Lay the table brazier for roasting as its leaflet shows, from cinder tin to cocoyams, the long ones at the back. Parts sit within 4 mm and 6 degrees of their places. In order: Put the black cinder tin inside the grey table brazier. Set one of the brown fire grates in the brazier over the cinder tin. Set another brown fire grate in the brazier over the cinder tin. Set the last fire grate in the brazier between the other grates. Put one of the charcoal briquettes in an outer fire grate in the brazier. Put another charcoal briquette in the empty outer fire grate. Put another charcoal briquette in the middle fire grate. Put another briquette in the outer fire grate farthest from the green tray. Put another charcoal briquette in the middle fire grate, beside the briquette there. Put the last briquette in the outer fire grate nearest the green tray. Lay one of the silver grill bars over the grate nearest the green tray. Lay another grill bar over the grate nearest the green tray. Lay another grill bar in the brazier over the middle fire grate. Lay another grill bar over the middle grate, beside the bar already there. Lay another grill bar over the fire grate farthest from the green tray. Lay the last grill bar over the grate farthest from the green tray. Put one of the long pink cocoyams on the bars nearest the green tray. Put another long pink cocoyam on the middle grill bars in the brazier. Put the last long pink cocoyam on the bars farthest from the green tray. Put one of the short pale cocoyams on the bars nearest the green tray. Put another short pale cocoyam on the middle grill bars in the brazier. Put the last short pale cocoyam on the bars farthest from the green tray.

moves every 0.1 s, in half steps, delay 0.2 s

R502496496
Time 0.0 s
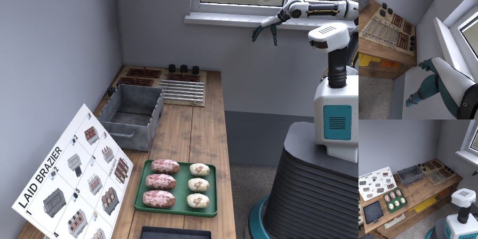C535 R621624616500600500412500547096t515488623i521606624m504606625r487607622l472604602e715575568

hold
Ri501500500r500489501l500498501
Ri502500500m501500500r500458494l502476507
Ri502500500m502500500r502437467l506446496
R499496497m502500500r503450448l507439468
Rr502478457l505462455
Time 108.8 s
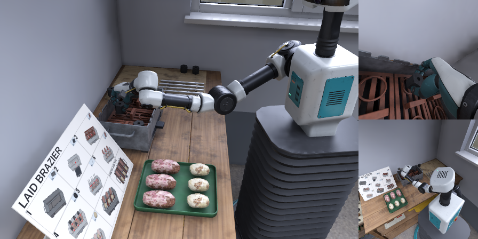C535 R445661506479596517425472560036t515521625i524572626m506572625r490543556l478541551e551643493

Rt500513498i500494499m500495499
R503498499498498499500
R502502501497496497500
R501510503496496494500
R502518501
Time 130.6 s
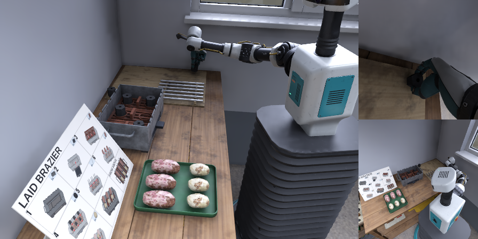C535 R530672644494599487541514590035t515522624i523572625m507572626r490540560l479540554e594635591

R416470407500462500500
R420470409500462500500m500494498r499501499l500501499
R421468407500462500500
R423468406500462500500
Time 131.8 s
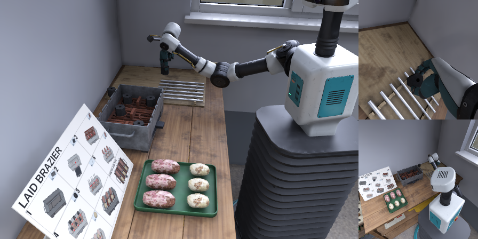C535 R487654591505599487468514594035t515522624i523572625m506571625r490542556l478542551e556646552

R457460388499462502500
R462460386499464502500
R467464381500466500500
R472468379500468500500
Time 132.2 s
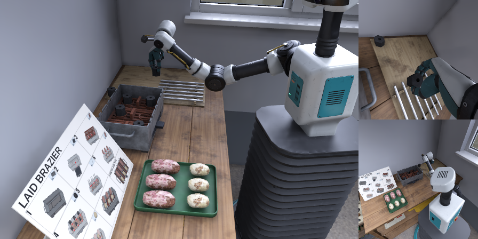C535 R476646568508599488443514581035t515522624i523572625m506571625r490542556l478542551e549643538

R478474375500472500500
R486480376500478500500
R491486374500480500500
R496492374500484500500
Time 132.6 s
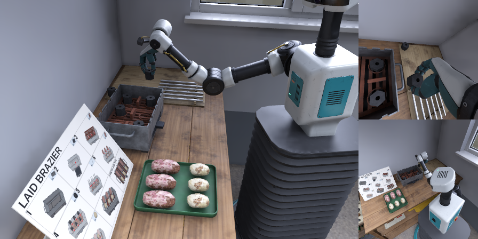C535 R471642545510599490429514569035t515522624i523572625m506571625r490542556l478542551e545640522

R500496376500488500500
R503504373500492500500
R508510375500494500500
R512522387
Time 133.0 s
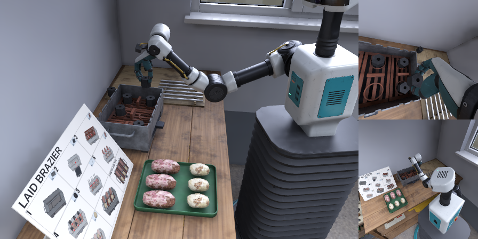C535 R470641524511599492424514563035t515522624i523572625m506571625r490542556l478542551e546640505

R512530403
R509548439
R506564470t500511498r500501499
R502570494
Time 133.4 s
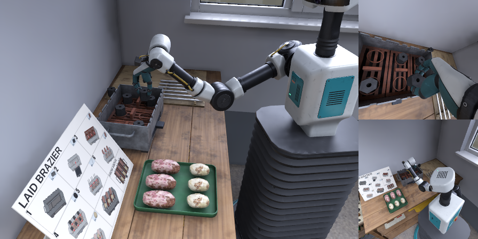C535 R472646504511599492422514561035t515522624i523572625m506571625r490542556l478542551e551642492

R503560499
R503536499
hold
R502498496499500502500
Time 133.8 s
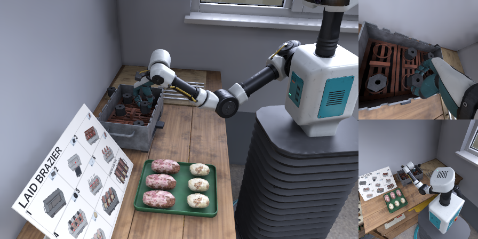C535 R472659502512599492422514561035t515522624i523572625m506571625r490543556l478542551e555649492

hold
hold
hold
hold
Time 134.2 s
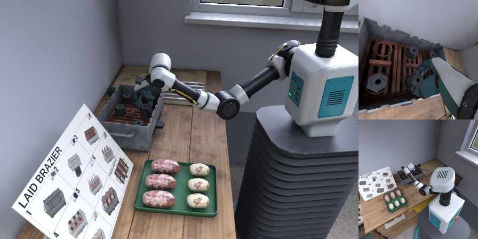C535 R472660502511599491422514561035t515522624i523572625m506571625r490543556l478542551e555649492

hold
R502496501
hold
R502496501
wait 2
R503502499502498501500
R502508501503498503500
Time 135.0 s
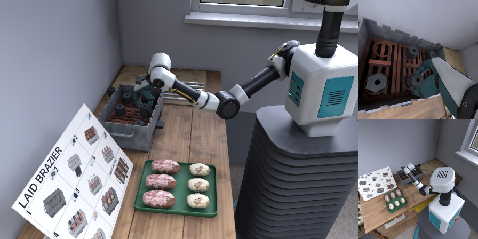C535 R472660502511599491422514561035t515522624i523572625m506571625r490543556l478542551e555649493

R502518501
R503522499501498503500
R503516499
hold
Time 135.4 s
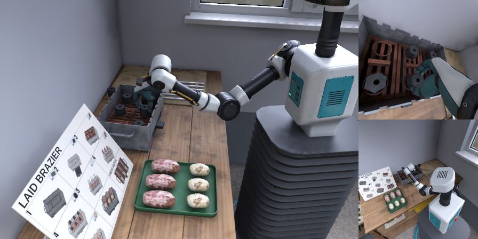C535 R472663503510599493422512561035t515522624i523572625m506571625r490543556l478542551e556651493

R501498498
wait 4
Rt500508499i500495499m500496499
Rt500503500i500498500m500499500
Rt500499500i500501500m500501500
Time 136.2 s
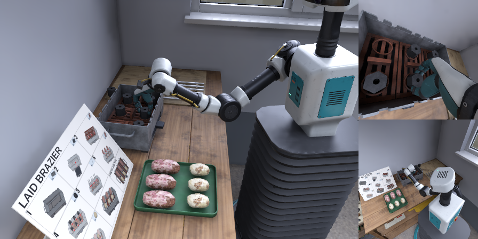C535 R472665503509599493421512560035t515521624i523572625m506571625r490543556l478542551e557652493

Rt500497500i500504500m500503500
Rt500496500i500505500m500504500
hold
Rm500503500r500499504l501498502
